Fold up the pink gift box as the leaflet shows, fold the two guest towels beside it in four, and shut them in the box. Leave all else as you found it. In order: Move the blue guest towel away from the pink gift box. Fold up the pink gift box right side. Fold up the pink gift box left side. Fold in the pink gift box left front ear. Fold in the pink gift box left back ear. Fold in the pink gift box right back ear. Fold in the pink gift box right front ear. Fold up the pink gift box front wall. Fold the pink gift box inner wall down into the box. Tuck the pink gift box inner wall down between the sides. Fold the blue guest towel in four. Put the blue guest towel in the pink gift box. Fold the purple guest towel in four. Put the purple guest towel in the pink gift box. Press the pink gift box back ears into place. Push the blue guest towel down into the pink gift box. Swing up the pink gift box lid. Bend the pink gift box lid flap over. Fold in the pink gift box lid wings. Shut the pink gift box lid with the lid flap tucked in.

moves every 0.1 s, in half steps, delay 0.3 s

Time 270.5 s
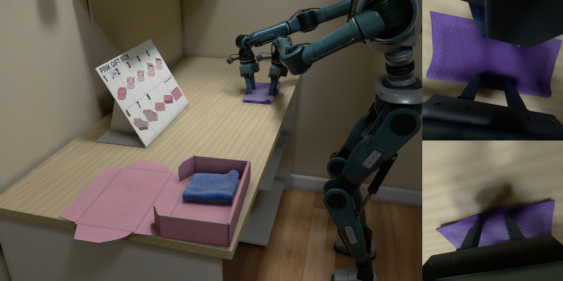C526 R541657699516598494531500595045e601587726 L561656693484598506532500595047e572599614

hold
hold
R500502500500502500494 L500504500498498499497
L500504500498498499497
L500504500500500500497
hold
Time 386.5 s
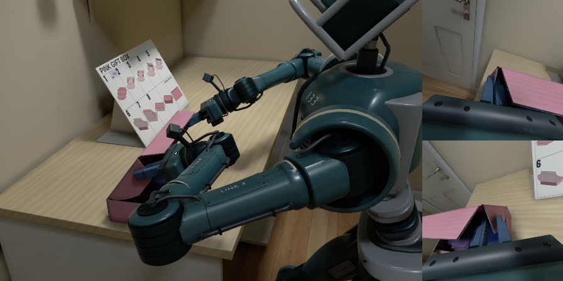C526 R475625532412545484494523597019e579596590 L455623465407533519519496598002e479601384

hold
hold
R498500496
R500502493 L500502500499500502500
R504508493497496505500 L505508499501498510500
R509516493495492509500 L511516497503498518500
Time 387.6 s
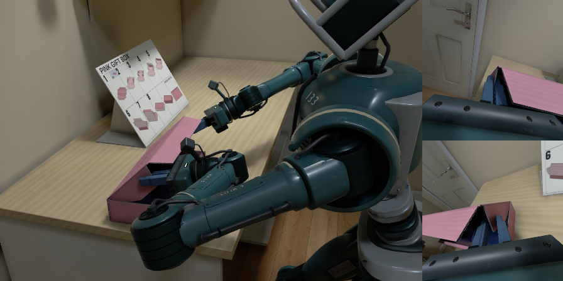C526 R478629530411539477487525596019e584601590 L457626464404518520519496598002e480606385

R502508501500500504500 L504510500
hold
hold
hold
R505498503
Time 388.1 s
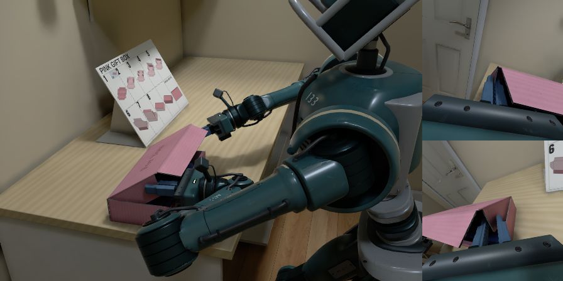C526 R479633530410535475483525595019e590611587 L459630464402504520520495598002e480610387

R512496507
R525492513e531488502
R535486516e545482503
R541486520e552472503 L498500499499498502500
R540484519503498499504e547466503
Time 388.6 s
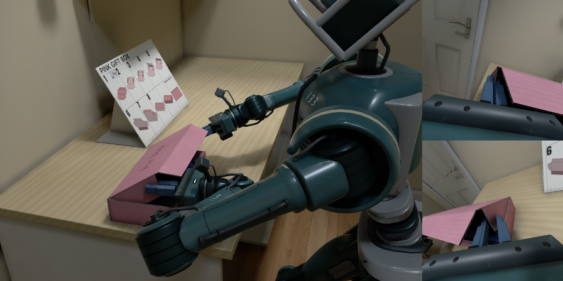C526 R482632531410534474482525595018e593609588 L459630464402504520520496598002e480610387

R531484511515494495500e525454508
R520480505527490490507e505454510 L500500500
R514478504532488489500
R515480502533486487503
R515480502533486487500
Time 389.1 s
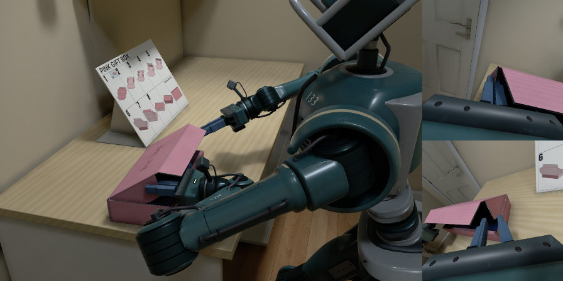C526 R491628535412540474480517596026e601600589 L459630464402504519519496598002e480610388

R517478503534486486503
R517478503534488486500
R515478502533488487503
R515480502533486487500
R514480499533486487503
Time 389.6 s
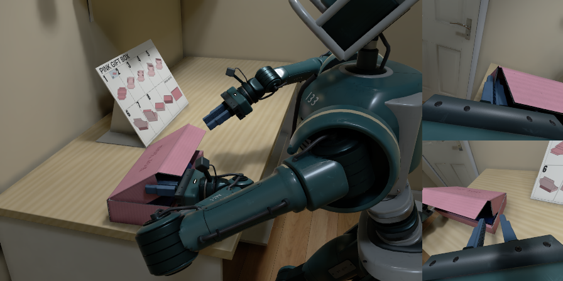C526 R495622536421557479468490594032e599595590 L459630464402504519519496598002e480610388

R499482486532486489500
R484482472531484491503
R475484464531482491500
R476484462531482491503
R476484462530484492500
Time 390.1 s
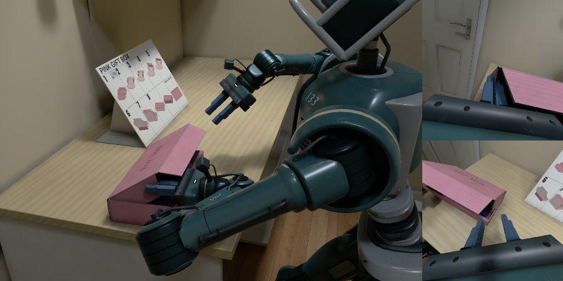C526 R496617533429570488454468583041e586598591 L459630464402504519519496598002e480610388

R478484463530484492503
R478484463531484491500
R478482463531482491503
R476482462530482492500
R476486462528482491500
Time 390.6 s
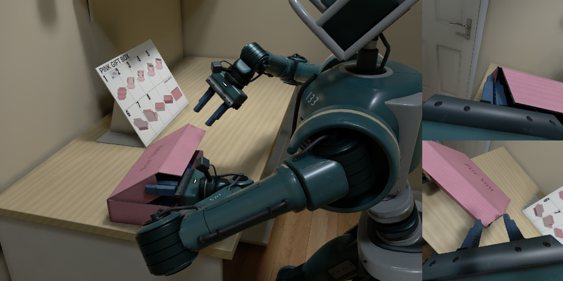C526 R490613523436577498439452563047e559599584 L459630464402504519519497598002e480610388

R479496457527484490500
R483508450522484490504
R484514446518482490500e445472455
R484514446518482490500e452458459
R484512446519482488500e453450458
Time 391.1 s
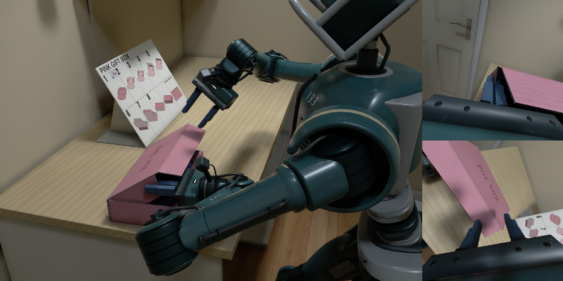C526 R484611512442581508427444539054e540593573 L459630464402504519519497598002e480610388

R485514451518484490500e460454457
R488516469510490495500e478474475
R495516490504496498503e492500490
R496516500e498512499
R496516502e502512504
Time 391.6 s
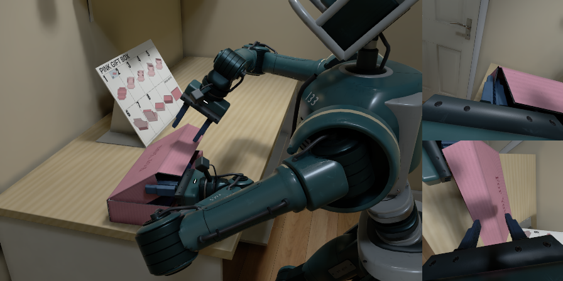C526 R480615500448585513418447520054e529582563 L459630464402504519519497598002e480609388

R497510501e502506504
Re502500504
R500500500
hold
R500500500
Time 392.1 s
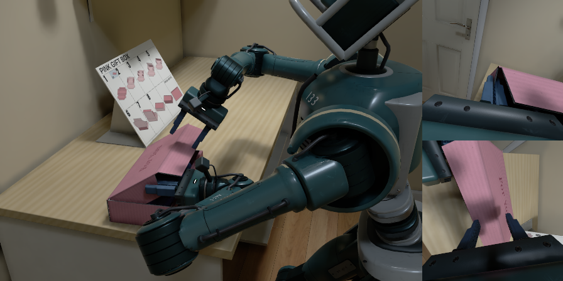C526 R479618500449585513417447520057e529584563 L459630464402504519519496598002e480610388

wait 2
R496502502500498500500
R495502504
R494502506500496500500
hold
R496500502
hold
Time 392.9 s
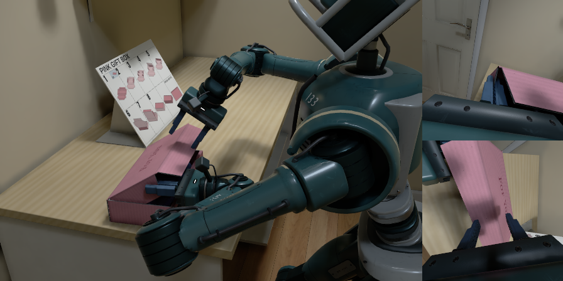C526 R479618501449585512417447519057e530584564 L459630464402504519519497598002e480610388

hold
hold
L500500500502502501510
hold
L500500500500500500500
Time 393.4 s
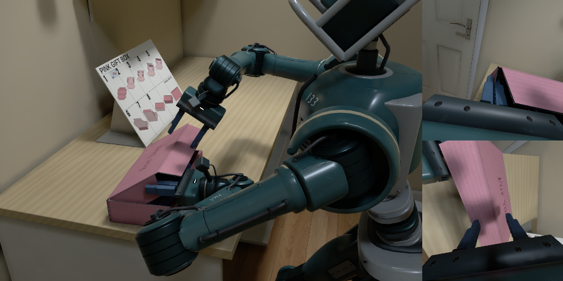C526 R478618501449585512417447518057e530584564 L459630464402504519519497598002e480610388

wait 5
L502500501
hold
hold
hold
L518498497
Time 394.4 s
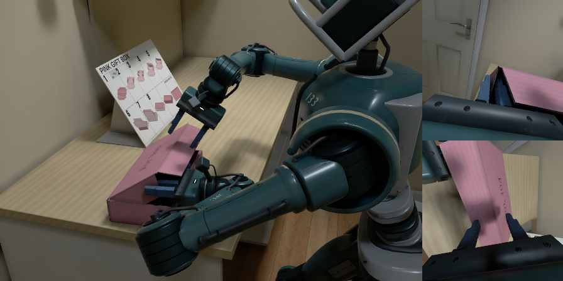C526 R478618501448585512417447518057e530584564 L459630464402503520519496598012e480610388

L536498491e512528496
L546498490e519542492
L540498487e520540494
L525498478492496502500e517530487
R500502500 L506500466482490503500e518522478
R500506500 L497500458476488504500e518516471
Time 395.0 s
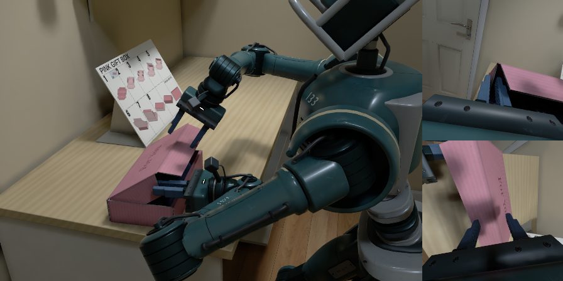C526 R478618501448585512417447518057e530584564 L467630462402504520519496598012e483617387

R503512499 L496498460475490503500e518512471
R503514499 L492496470469494500500e511504474
R503512499 L487492483467498497500e508500479
R503512499 L486492489465500496500e507498481
R503514499 L487492490464500494500e508500484
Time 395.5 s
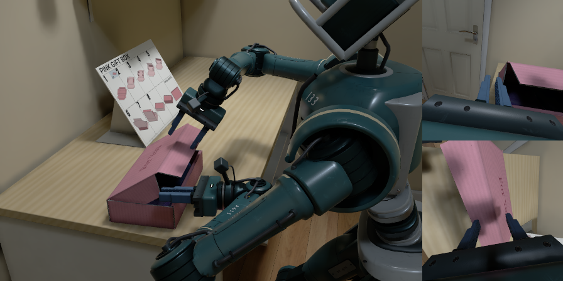C526 R478619501448585512417447518056e530585564 L468629454401504511512514598012e488620380

R500512500 L486492489464500494500e507500485
R500512500 L485490491465500493500e505500487
R500512500 L485490491465502493500e504498489
R500512500 L487490490465502493500e498490492
R500508500 L486492489464500494500
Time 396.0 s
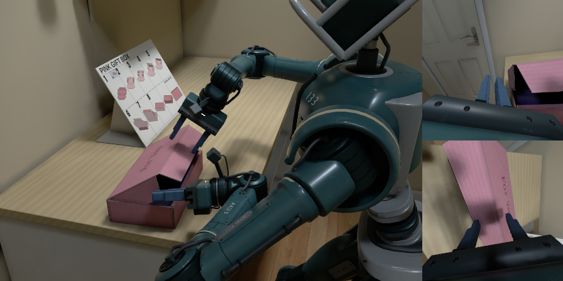C526 R479622501448585512417447518056e530587564 L464627450401512508513544589012e489620376

L485490491465502493503
L478490494467506489500
L474490501466512487500
L470490503467514485495
L470490503468516483494
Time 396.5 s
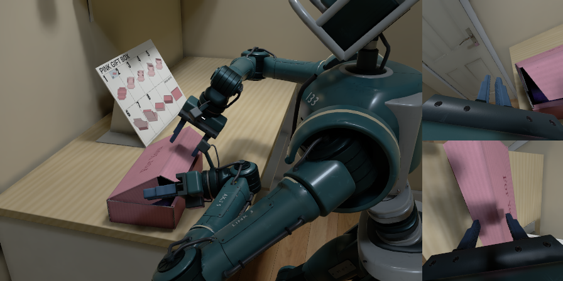C526 R479624501448585512417447518056e530588565 L460625448402521504518569570015e488615374

L471490501468516483500
L470490503468516483500
L470490503468516483500
L470490503468516483500
L470490503468516483500
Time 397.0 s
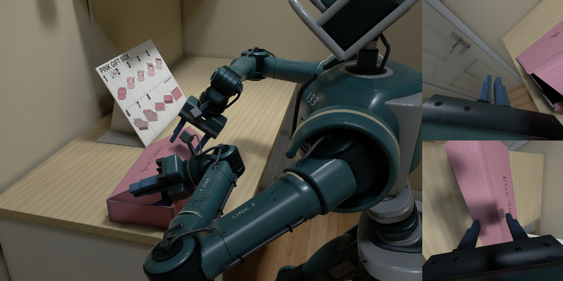C526 R479624501448585512417447518057e530588565 L453622448407537508537582543008e486606370

L469490505470514484503e489462503
L469498516476516481503
L468504530482518475496
L468508537487518471500
L470506538489518472500
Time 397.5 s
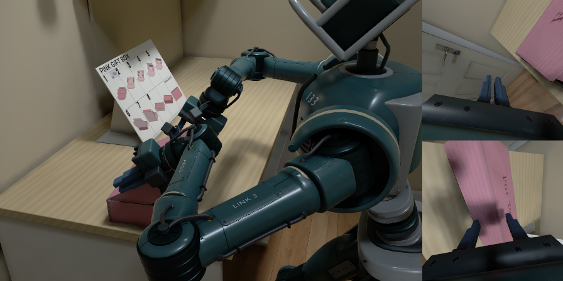C526 R479624501448585512417447518057e530587565 L445619449416553508554583513011e484597371

L468508537489518472500
L468506537489518475495
L467506539489518475500
L468506537488518474500
L468508537489518472500
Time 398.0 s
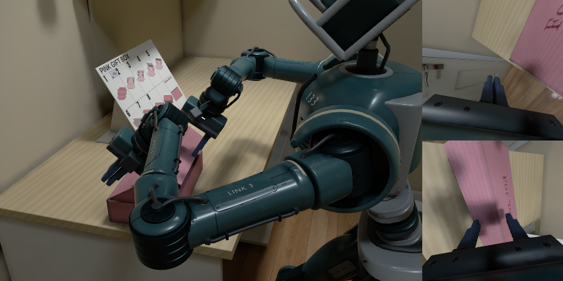C526 R479624501449585512417447518057e530587565 L436621459433573513573568493000e480593379

L473510542489518472500
L487516564492508474500
L503526588493498477500
L511530602493492477500
L513530603493492477500
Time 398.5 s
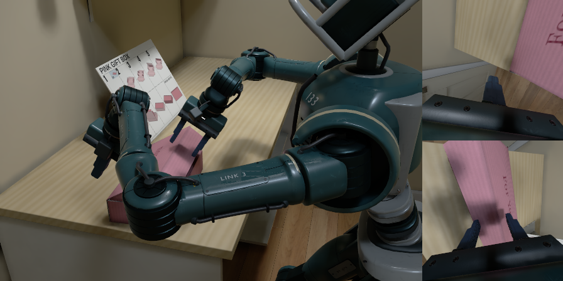C526 R479624501449585512417447518057e530587565 L429623469456589513585546475000e475591395

L511530602495492478500
L511532595495492478500
L514540574496494484500
L519552554497498489500
L520562537500500493500
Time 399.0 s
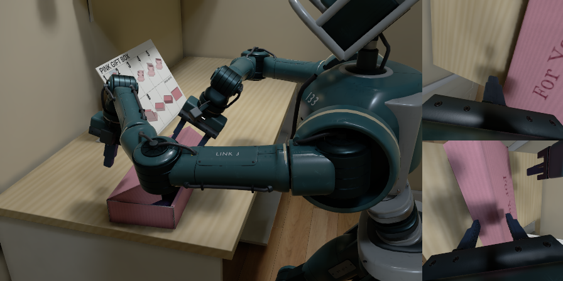C526 R479624501449585512417447518057e530587564 L432631496475597506594525478000e478590429

L519560535499500495500
L512540523
hold
hold
hold
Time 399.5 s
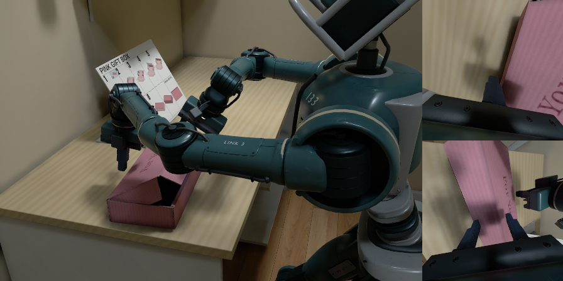C526 R479624501449585512417447518057e530587565 L437645509485599503597516479000e484594443

L500500500
hold
hold
R500502500
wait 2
R497502501499500495497 L503500499
R497504501497500489496 L505500499
R496502500497500486500 L507500497501498498500
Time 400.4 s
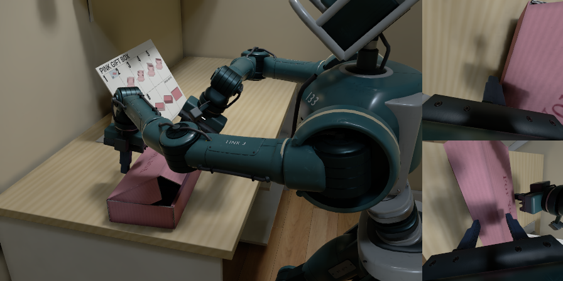C526 R479624501448585512417447518056e530588565 L437646509484599503596516479000e484594443

R496502500496498484500 L507500497
R496502500496498484500 L507500497e495498490
R496502502497500486495 L507500500e496496495
R496502502497500486500 Le499498495
R495502501497500486500 L504500500500500500500
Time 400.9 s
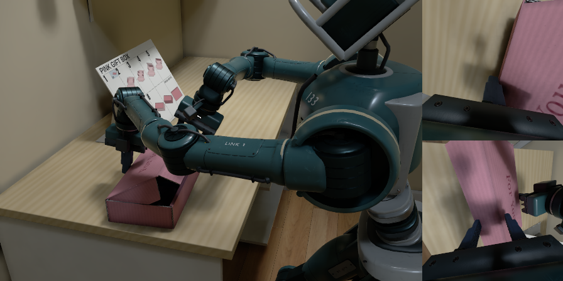C526 R478625501459591509411458519053e529587564 L438645509485599503597516480000e483595441

R497510501497500489500
R499516502500500493500
R502522501500500493500
R500522500
R497518501501500503500
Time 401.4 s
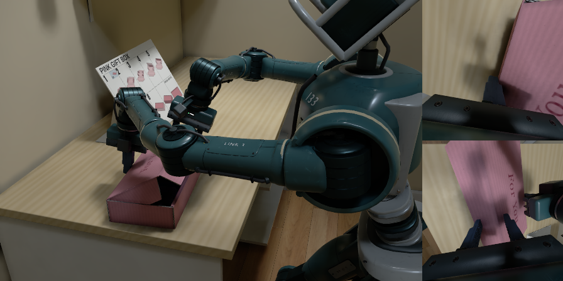C526 R478626501470595506407469520048e528588562 L439645508484599503597516480000e483595440

R495512501502500508500
R492510502503500511500
R492510502502500513500
R491510504
R489508503501500505500
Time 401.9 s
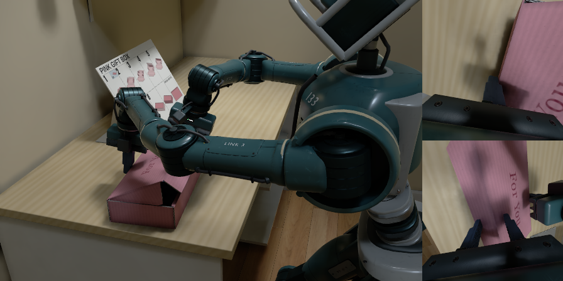C526 R478630501469595507407468519048e529590563 L439645508484599503597516480000e483595440

R486508503
R486508503
R489508503500500500500
R489506503499500497500
R486506503499502495500
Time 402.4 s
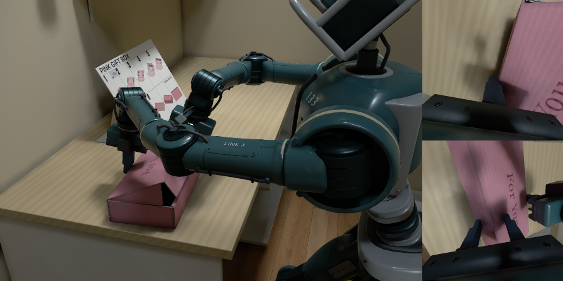C526 R475632502464593508409464519048e529591563 L439645508484599503597516481000e483595440

R486508503
R489506503498500499500
R495504501500500500500
R496502502
hold
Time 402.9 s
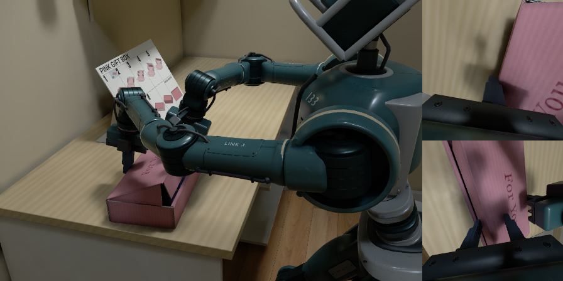C526 R473633502468594507408467520049e528591562 L438645508484599503597516481000e483595440

R496502502
R496506502501500505500
R499508502501500510500
R499510502501500510500
R499510502503500511500
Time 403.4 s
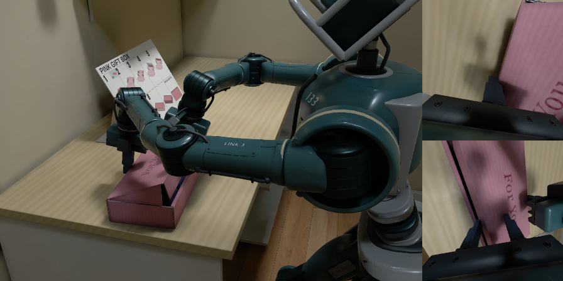C526 R473633502467594507408467519048e528591562 L438645508484599503597516481000e483595440

R499510502503500511500
R502510501503500511500
R501510503503500511500
R502510501502500508508
R504506500499500495500
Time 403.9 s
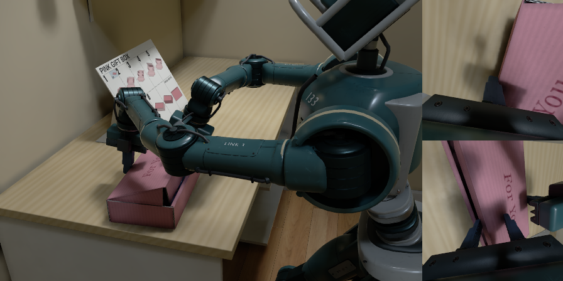C526 R474635502460591508411459518048e530593563 L439645508484599503597516481000e483595440

R507502500495500481514
R510498499495500474500
R513496498495500474503
R509496496495500478500
R507498497496500484500
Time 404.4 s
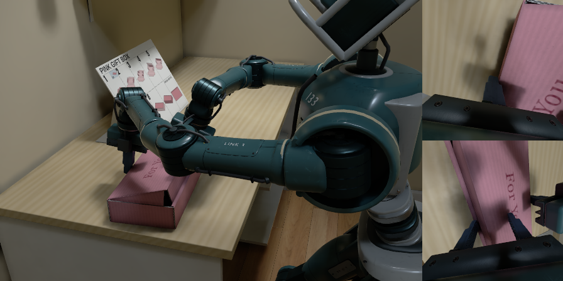C526 R476637502468594507407467519066e529593563 L439645509485599503597516480000e483595440

hold
hold
hold
hold
R503512499
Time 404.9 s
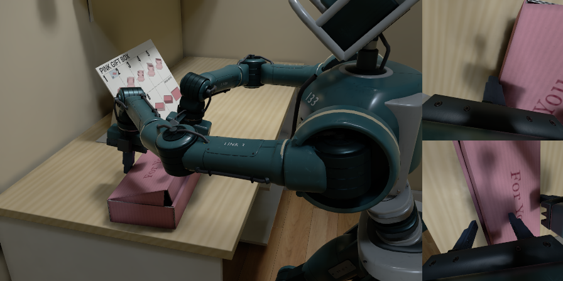C526 R477636501479598504404479520068e528592561 L439645508485599503597516480000e483595440

R504522500
R505528499
R504528500
R503524499
R502520501
R502516501
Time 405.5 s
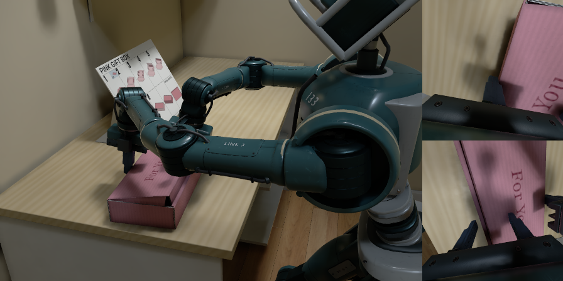C526 R478640501479598504404478519068e529595562 L439645508485599503597516480000e483595440

R500512500
R500508500
R500508500
hold
hold
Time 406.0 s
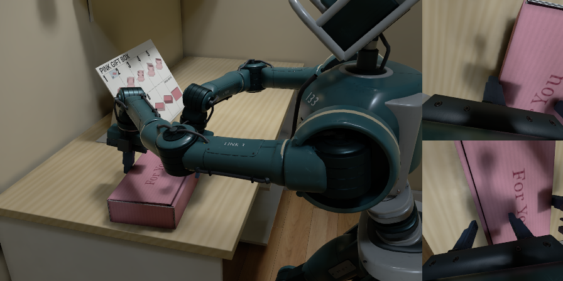C526 R478643501479598504404478519068e529596562 L439645508485599503597516480000e483595440

hold
hold
R500506500
hold
R500506500
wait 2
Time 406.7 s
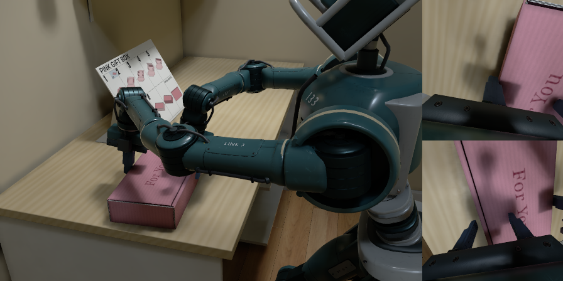C526 R478644501479598504404478519068e529596562 L439645508485599503597516480000e483595440

R500502500 L495500501
R500498500 L492498502
R500494500 L490496501
R500488500501500498506 L490492501500500500510
R500476500 L493474500
R500468500500500500506 L496456502500500500519
R500462500 L499446502
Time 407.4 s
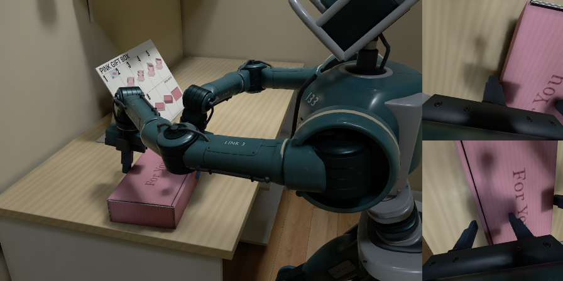C526 R478643501479598504404479520069e529596562 L437645509485599503597516480000e484594442

R499464502 L499448502
R500478500 L498466499
R500492500
hold
hold
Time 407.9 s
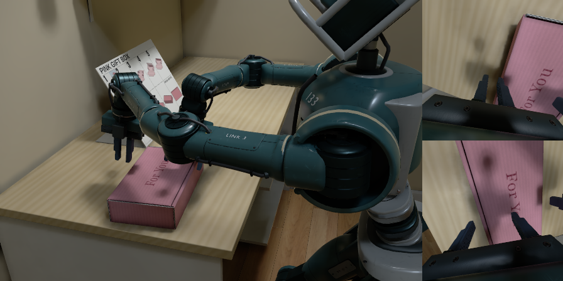C526 R478635501480598504404479519080e528592562 L436634509485599503597516480020e484588443

R516474531500500500510 L503472472500500500515
R535448563500500500520 L506444440500500500530
R544434578 L508428421
R543438580500500500508 L511432420500500500529
R537454585501500498500 L517448414500502500500
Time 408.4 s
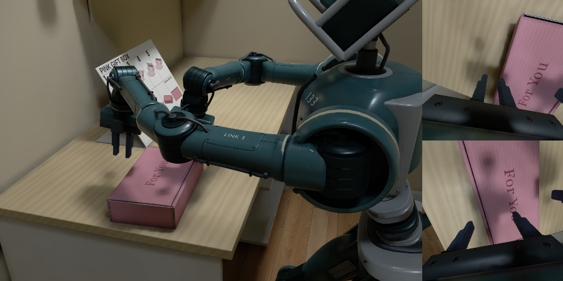C526 R482629508479598504404479520094e532589567 L437627503485599503597516480033e480587436

R531470591502498497500 L522468406498504499523e479494399
R528480594502496497500 L525480401498506499500e486496396
R528480596501496498503e541494525 L525482401498506499517e495484392
R531482596501498498500e575496538 L526482402e503474394
R531480596501498498500 L528480400499504497515e511472392
